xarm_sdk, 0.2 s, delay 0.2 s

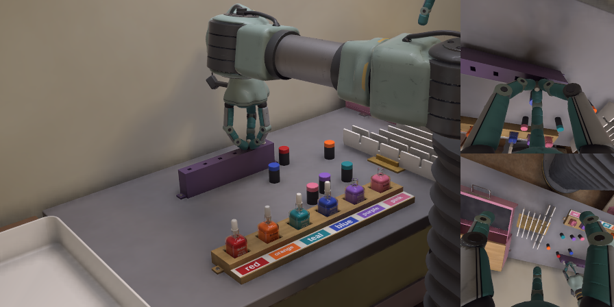R 433 -130 300, 0 0 -100, 0 100 0, 142, tips 0 -82 147, 71 41 147, -71 41 147. L 637 228 68, 0 0 -100, 83 -56 0, 4, tips 0 10 145, 9 -6 145, -7 -4 144. Base. Camera -531 749 616, 85 -34 -41, -40 -91 -6
right.set_servo_cartesian([433.3, -130.2, 299.6, 179.9, -0.2, 179.9])
right.set_gripper_position(850)
right.move_thumb(0.0, -81.8, 146.7)
right.move_index(70.7, 40.8, 146.7)
right.move_middle(-70.7, 40.8, 146.7)
left.set_servo_cartesian([637.2, 228.5, 67.6, -179.9, 0.2, 56.0])
left.set_gripper_position(24)
left.move_thumb(0.0, 10.4, 145.4)
left.move_index(9.1, -6.3, 145.2)
left.move_middle(-7.3, -4.4, 143.8)
base.move(0.0, 0.0, 0.0)

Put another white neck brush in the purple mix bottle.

right.set_servo_cartesian([433.0, -130.3, 299.7, 180.0, -0.1, 179.9])
left.set_servo_cartesian([636.6, 228.3, 111.7, -179.9, 0.2, 56.0])
left.set_gripper_position(0)
left.move_thumb(0.0, -0.5, 139.4)
left.move_index(-3.9, 2.7, 136.2)
left.move_middle(2.7, 1.6, 137.8)
